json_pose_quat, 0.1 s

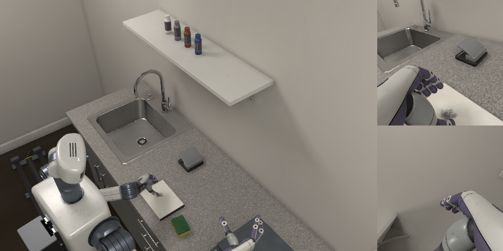R 404 -466 541, 65 75 11, 75 -66 -2, 96, tips 15 -12 123, 21 106 124, 4 106 125, -13 107 122, -28 104 102. L 471 141 94, 48 -22 -85, -58 -81 -11, 57, tips 15 -11 125, 21 -83 125, 4 -83 125, -12 -83 122, -27 -86 109. Base. Camera -139 -885 1572, 47 57 -67, 74 -67 -4
{"right": {"position": [0.404, -0.466, 0.541], "rotation": [0.315, -0.609, -0.270, -0.676], "gripper": 0.096, "thumb": [0.015, -0.012, 0.123], "index": [0.021, 0.106, 0.124], "middle": [0.004, 0.106, 0.125], "ring": [-0.013, 0.107, 0.122], "little": [-0.028, 0.104, 0.102]}, "left": {"position": [0.471, 0.141, 0.094], "rotation": [0.030, 0.911, -0.307, 0.273], "gripper": 0.057, "thumb": [0.015, -0.011, 0.125], "index": [0.021, -0.083, 0.125], "middle": [0.004, -0.083, 0.125], "ring": [-0.012, -0.083, 0.122], "little": [-0.027, -0.086, 0.109]}, "base": [0.000, 0.000, 0.000]}

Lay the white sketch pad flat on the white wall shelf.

{"right": {"position": [0.405, -0.466, 0.541]}, "left": {"position": [0.517, 0.122, 0.085], "rotation": [0.030, 0.911, -0.307, 0.274], "thumb": [0.015, -0.010, 0.125]}}
